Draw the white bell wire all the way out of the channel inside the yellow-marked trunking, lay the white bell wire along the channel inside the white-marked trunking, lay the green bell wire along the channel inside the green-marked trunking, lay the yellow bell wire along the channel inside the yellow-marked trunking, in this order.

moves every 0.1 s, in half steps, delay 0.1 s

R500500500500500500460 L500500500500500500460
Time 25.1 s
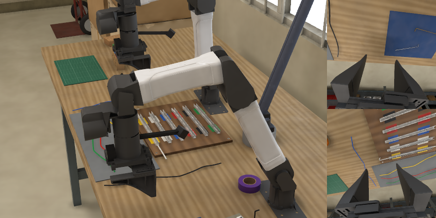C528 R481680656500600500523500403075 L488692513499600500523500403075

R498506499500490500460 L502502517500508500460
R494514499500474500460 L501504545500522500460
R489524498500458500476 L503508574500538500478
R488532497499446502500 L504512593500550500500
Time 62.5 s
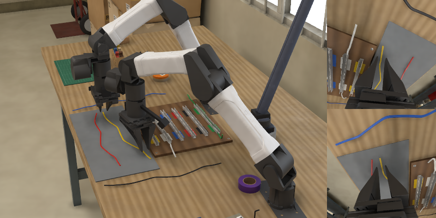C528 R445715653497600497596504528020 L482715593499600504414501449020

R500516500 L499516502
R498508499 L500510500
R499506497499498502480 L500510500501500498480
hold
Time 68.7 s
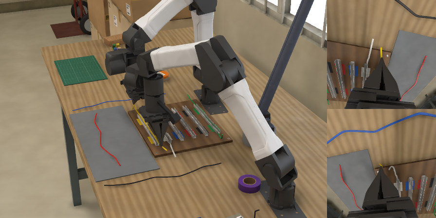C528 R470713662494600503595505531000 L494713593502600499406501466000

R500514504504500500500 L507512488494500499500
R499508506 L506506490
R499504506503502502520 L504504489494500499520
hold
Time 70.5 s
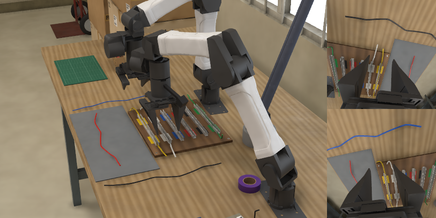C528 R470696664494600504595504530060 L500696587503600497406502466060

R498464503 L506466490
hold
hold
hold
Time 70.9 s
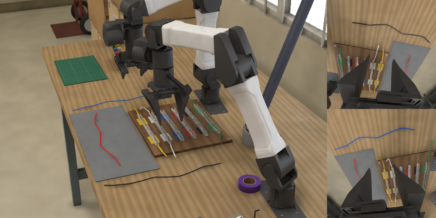C528 R469689665495600504595504530060 L502688585503600497406501466060

hold
hold
hold
hold
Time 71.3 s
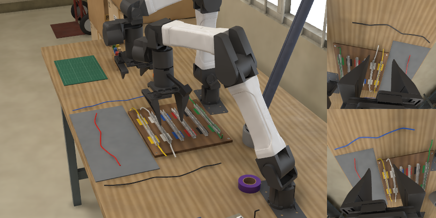C528 R469688665494600504595504530060 L502688585503600497406501466060

hold
hold
hold
hold
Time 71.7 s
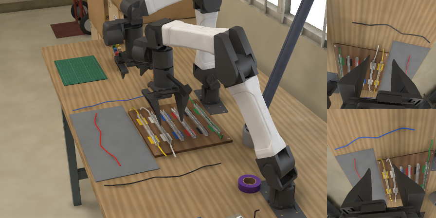C528 R469688665494600504595504530060 L502688585503600497406501466060

done
